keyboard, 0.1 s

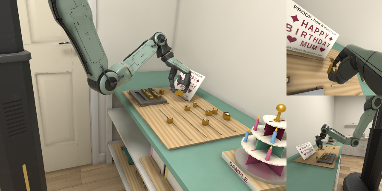R 205 367 1009, 2 99 -16, 99 -4 -13, 19, tips 19 29 149, 20 83 150, 8 53 79, -13 50 71. Base. Camera 452, 2 38 93, 100 -6 0

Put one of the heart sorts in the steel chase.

> a12 r1 s1 q7 x15 middle 0 1 -1 ring 0 1 -1
